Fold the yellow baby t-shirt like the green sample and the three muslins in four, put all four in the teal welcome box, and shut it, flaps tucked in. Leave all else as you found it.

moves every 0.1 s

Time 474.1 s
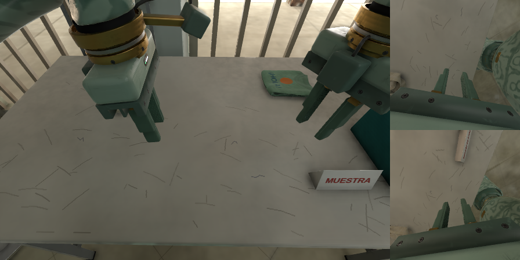C550 R546555297492600496541500409028e616509271 L483555298514599499498499400030e410530298 E500550

B500511500
hold
hold
hold
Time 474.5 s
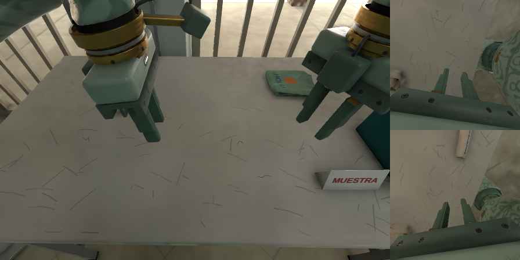C550 R546555297492600496541500409028e615509271 L483555298514599499498499400030e409530298 E500550

hold
R499499501501496499503 L496500504501500500500
R500500502502492499500 L492500510502500501503
R500500504502488498500 L488499516502500501500e489496495
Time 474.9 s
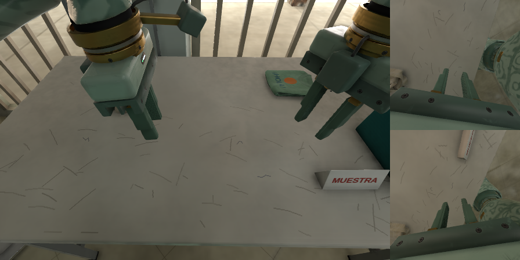C550 R546555298493600497546501411031e615508271 L481555300513599500498501400033e408530298 E500550

R500499505503485497500 L486499520503500501500e488495494
R500499505503483497500 L484500522503500501500
R500500504503483497500 L484500523503499502503
R500500505503484497500 L484500523504499502500
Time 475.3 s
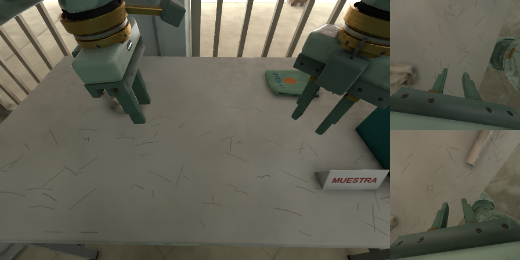C550 R546555300498600500567502425031e613506272 L475556310511599504499504400036e404530296 E500550

R500499505503483497503 L484500523504500501500e491498495
R500499505503483497500 L484500524504500501500
R500499505504484497500 L484500525504500502503
R501499505504484497500 L484500525503500502500
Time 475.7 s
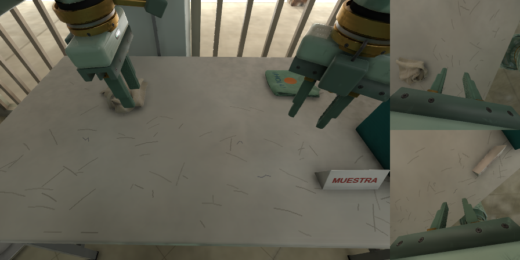C550 R546555302502600505583501445034e612504273 L467556321509599510498510400039e400530294 E500550

R500500505503483497500 L484500525503499501500
R500500505503483498500 L484501525504499501500
R500499505504484499500 L484501526504500502500
R500499505505484499500 L484501527504500502500
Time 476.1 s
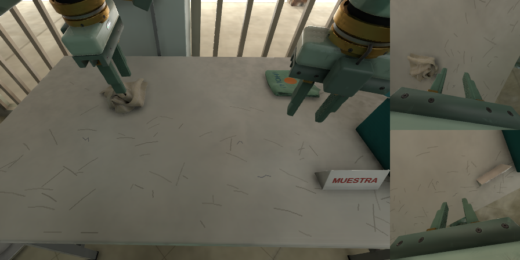C550 R546555305503599511595501468034e611504273 L460556332507599514499514401039e399532294 E500550

R500500505506484499500 L484502527504499501503e498504499
R500500505506484500500 L483504528504499501500
R500500505506484500500 L483504529504500502500
R500500506506484500500 L484506529504500502500
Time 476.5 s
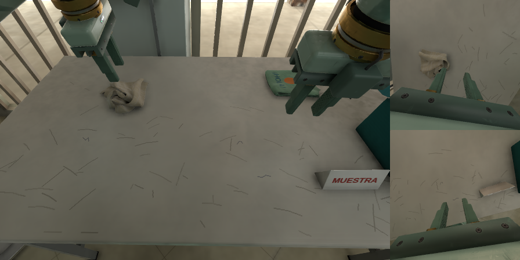C550 R546555307500598519599502489034e613505271 L454558343505598518499518402042e399535294 E500550

R500501505505484500500 L484506530504499501500
R500501505505484501500 L484507531504499501500
R500500505506484501500 L484507531504500502503
R501500505506484500500 L484507532504500502500e513515505
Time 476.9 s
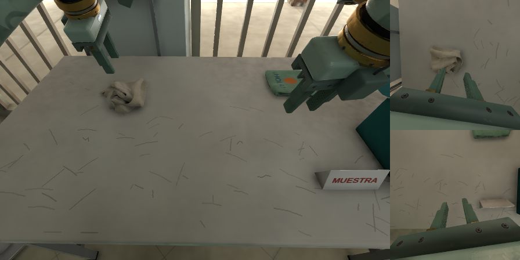C550 R546556310494596527599502517034e616507269 L445562358502597523499523403045e403540296 E500550

R500501505505484500500 L484507531504500501500
R500501504504488500500 L487507524504500501500
R500500503503492500500 L491505517
R500499501502496500500 L496501509502499501500
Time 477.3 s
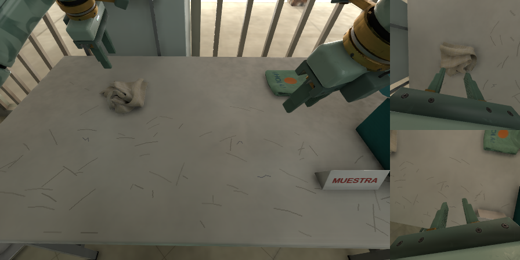C550 R546556312488594531594500535034e619509267 L439565369501596526498526404045e408544298 E500550

hold
hold
L500499499
L499500500500501500497
